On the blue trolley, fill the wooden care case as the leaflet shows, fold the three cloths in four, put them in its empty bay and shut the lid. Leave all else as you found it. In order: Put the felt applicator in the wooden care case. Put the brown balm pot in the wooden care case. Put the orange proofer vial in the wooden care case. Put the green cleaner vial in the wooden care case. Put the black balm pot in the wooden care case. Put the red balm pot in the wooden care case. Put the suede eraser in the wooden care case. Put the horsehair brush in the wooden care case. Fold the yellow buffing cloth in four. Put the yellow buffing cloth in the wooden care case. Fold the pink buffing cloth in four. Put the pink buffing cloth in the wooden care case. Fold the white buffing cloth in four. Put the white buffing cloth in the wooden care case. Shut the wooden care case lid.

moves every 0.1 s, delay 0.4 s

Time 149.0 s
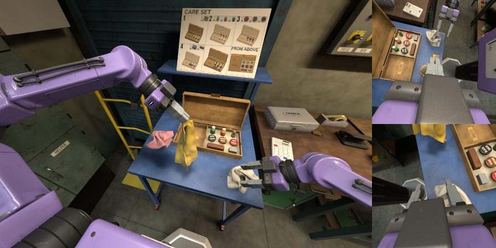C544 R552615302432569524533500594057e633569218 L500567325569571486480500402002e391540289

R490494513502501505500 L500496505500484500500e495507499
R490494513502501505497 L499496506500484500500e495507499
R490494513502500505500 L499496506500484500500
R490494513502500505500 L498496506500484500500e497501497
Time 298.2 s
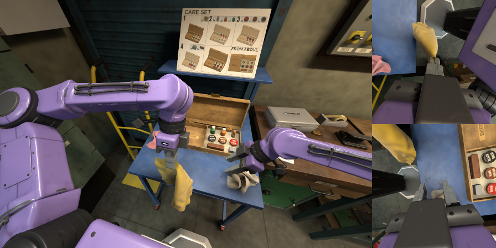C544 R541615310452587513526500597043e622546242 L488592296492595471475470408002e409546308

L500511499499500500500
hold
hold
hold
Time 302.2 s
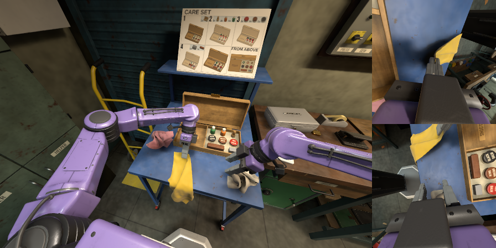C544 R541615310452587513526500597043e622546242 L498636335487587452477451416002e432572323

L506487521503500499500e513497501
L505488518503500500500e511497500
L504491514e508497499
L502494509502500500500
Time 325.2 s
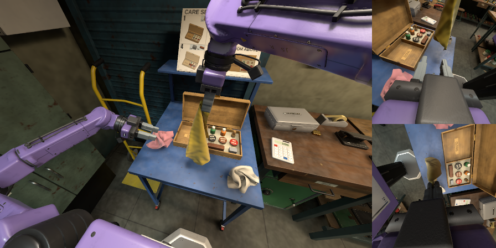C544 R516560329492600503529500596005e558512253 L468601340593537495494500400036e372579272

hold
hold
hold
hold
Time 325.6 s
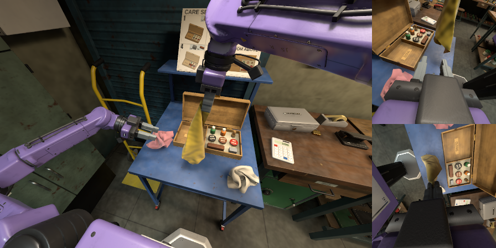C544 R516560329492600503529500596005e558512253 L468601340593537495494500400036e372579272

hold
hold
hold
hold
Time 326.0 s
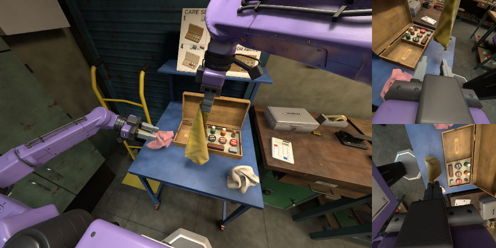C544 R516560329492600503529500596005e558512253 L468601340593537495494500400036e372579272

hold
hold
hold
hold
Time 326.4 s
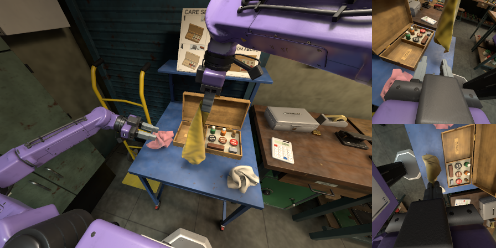C544 R516560329492600503529500596005e558512253 L468601340593537495494500400036e372579272

hold
hold
hold
hold
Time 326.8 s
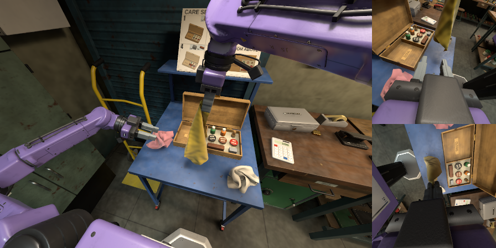C544 R516560329492600503529500596005e558512253 L468601340593537495494500400036e372579272

hold
hold
hold
hold
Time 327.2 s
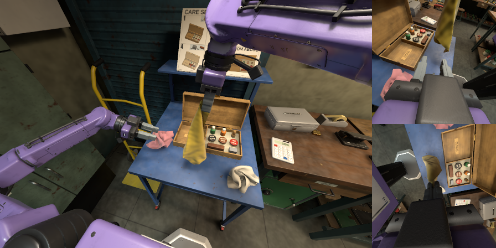C544 R516560329492600503529500596005e558512253 L468601340593537495494500400036e372579272

hold
hold
hold
hold
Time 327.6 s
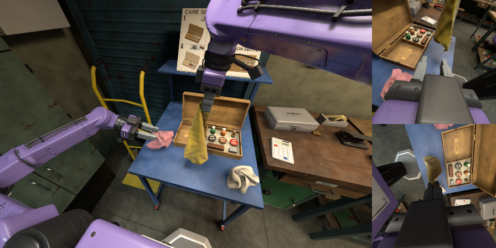C544 R516560329492600503529500596005e558512253 L468601340593537495494500400036e372579272

hold
hold
hold
hold
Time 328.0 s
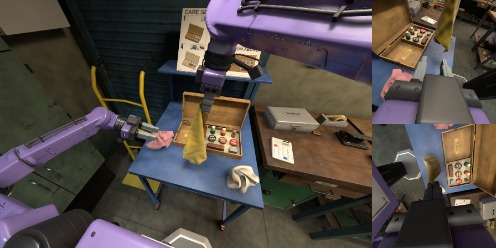C544 R516560329492600503529500596005e558512253 L468601340593537495494500400036e372579272

hold
hold
hold
hold
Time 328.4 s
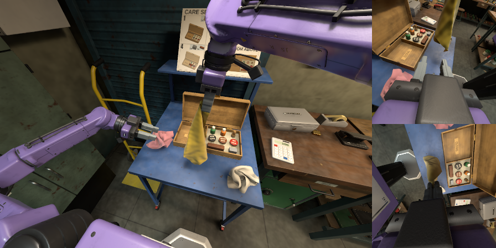C544 R516560329492600503529500596005e558512253 L468601340593537495494500400036e372579272

hold
hold
hold
R500500500500498500500
R500500500500496500500 L501499500
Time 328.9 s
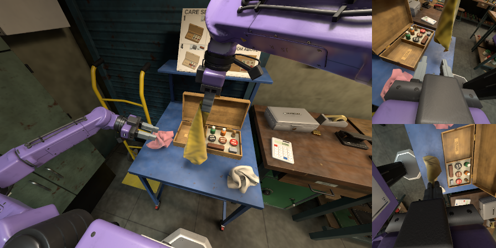C544 R516560329492600503529500596005e558512253 L468601340593537495494500400036e372579272

R500500500500492500500 L502499499500501500500
R500500500500488500500 L503499499
R500499500500484500500 L504499499500502500500
R500499500500481499500 L504499499500503500500
R500499500500480499500 L504499498500503500500
R499500500500479499500 L504499498500503500500
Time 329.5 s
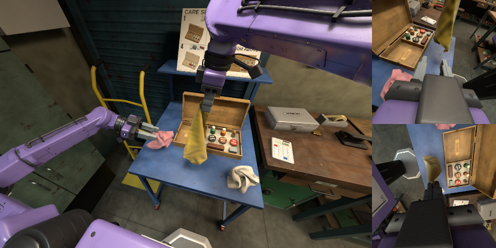C544 R516560329492600502522500598005e558513254 L469601340593537494494500400036e372579272

R499500500500479500500 L504499498500503499500
R499500500500479500500 L504499498500503499500
R500499500501479500500 L504500498500503500500
R500500501500479499500 L504500498500503500500
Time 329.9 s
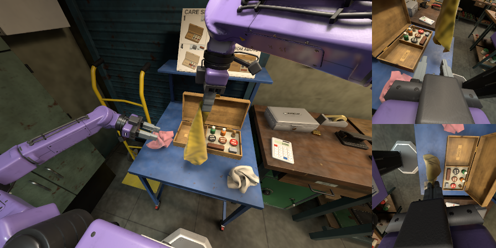C544 R516559329492600500499500600005e559514256 L470601339592537491491500400036e373578274

R499500500500479499500 L505499498500503500500
R499500500500479499500 L505499498500503500500
R499500500500479500500 L504499499500503500500
R500499500501479500500 L504499498500503499500
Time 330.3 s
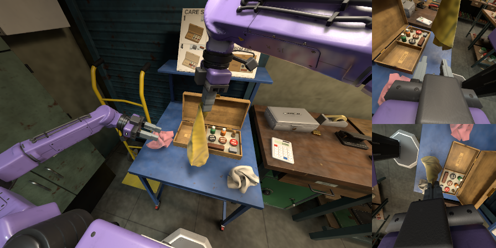C544 R515559330493600499475499597005e561515258 L471600339592537488487500401036e373577276

R500500500500479500500 L504499498500503499500
R500500500500479499500 L504499498500503500500
R499500500500479499500 L504499498500503500500
R499500501501479499500 L504499498500503500500
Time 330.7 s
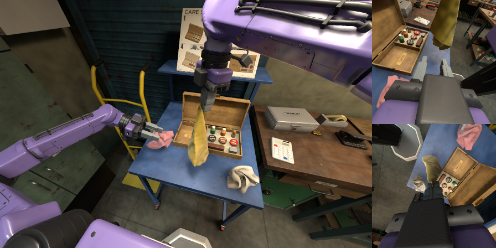C544 R515559330494600497452499588005e562517260 L473600338592537485484500401036e374576278

R500500501500479500500 L505499498500503499500
R500499500500479500500 L506499498500503500497
R500499500500479500500 L507499498500503500497
R499500500501479500500 L509499497500503500500
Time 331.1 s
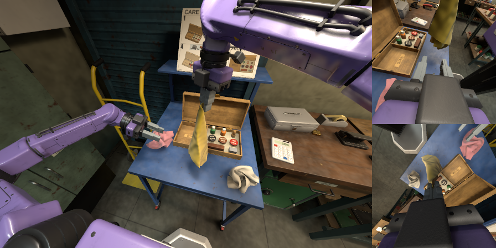C544 R515559330496600496432500573005e562519262 L474600337591536481480500402036e375575280

R500500500501479500500 L510499497500503499500
R500500500500479500500 L511499496500503499500
R500500500500479500500 L511499496500503500500
R500499500500479500500 L511499496500503500500
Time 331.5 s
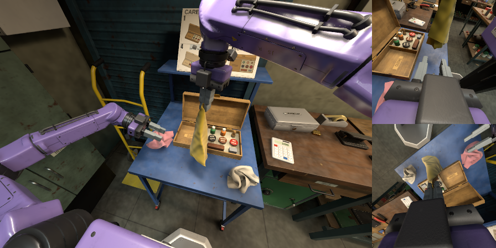C544 R515559330497600496416500554005e563520264 L476600337591536478477500403033e376573282

R499499500501479500500 L511499497500503500500
R499499500500479500500 L511499496500503500500
R500500500500479500500 L511499496500503500500
R499500500500479500500 L511499496500503499500
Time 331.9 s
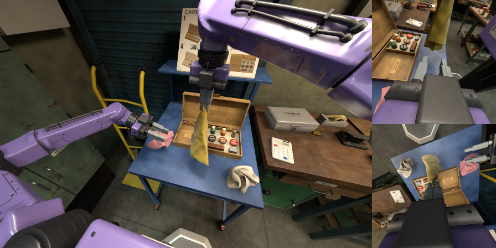C544 R515559330498600495405500532005e564522266 L480599336590536475473500404033e377571285

R500500501501479500500 L511499497500503499500
R499500500501479500500 L511499497
R500500500501479500500 L511499496500503500500
R499500500500479500500 L512499496500503500500
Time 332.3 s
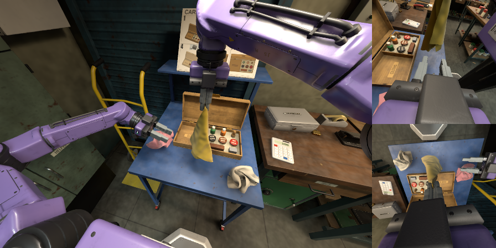C544 R514559330499600495400500507005e564523267 L484599334589535472470500405033e379570288

R500500500500479500500 L512499496500503500500
R499500501500479500500 L511499496500503500500
R499499501500479500500 L511499496500503500500
R499499500500479500500 L511499496500503500500
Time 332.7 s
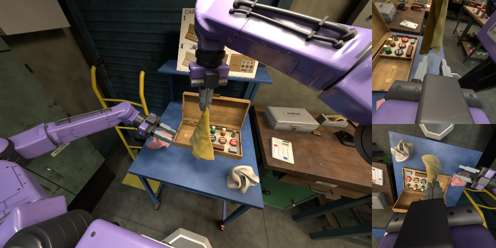C544 R514559330500600496402500483005e565525269 L487599333588535469466500406033e381568290

R500500500500481500500 L510499497
R500500500501483500500 L509500497500502499500
R500500500501487500500 L507500498
R499500500500491500500
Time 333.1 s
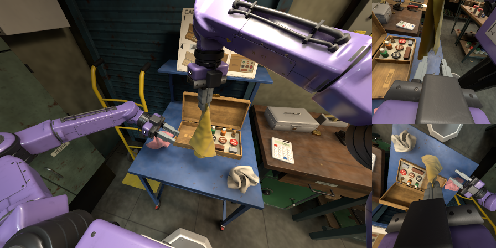C544 R514559330501600496409500459005e565526270 L491599332587535465463500407033e383567293

L502499499500501500500
R500500500
hold
hold
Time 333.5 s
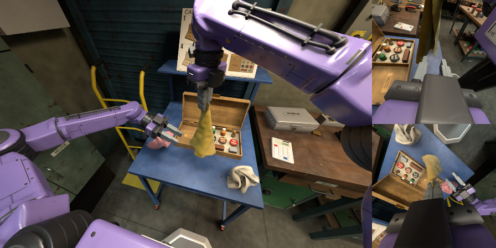C544 R514559331502600497417500444005e566527271 L494598331587534464461500408033e385566295

L501500500
L501500500500500500497
L505500499499502499500
L510500497499504498500
L517500494498507497500
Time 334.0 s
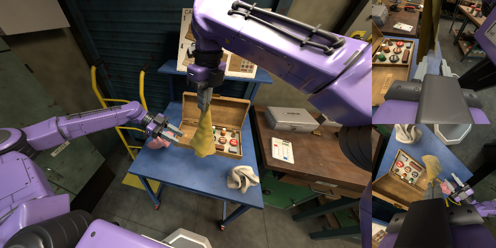C544 R514559331502600497418500443005e566528271 L494598331586534463461500408033e385566295

L522500491498509497497
L523502490498508497500
L522503490499506498500e516502516
L520504490
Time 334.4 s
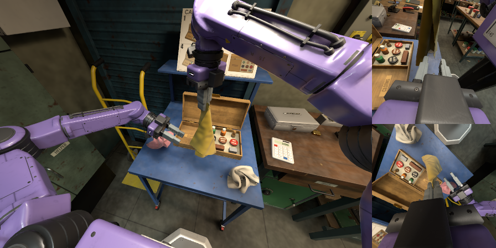C544 R514559331502600497418500443005e566528271 L497598330586532459457500410030e388565298

L518505490500501499497
L514504491
L511504493
hold
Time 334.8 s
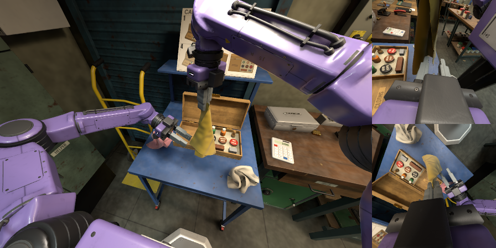C544 R514559331502600497418500443005e565527271 L504599327583529452450500413027e393565304

L503501498
hold
L500500500500500500476
L500500500
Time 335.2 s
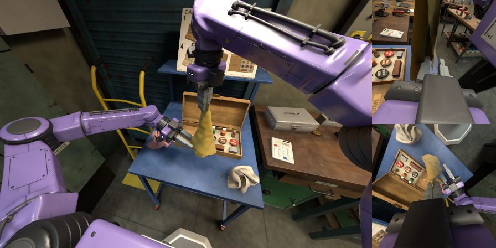C544 R514559331502600497418500443005e566527271 L508601325583529452450500413024e395565305

hold
hold
hold
hold
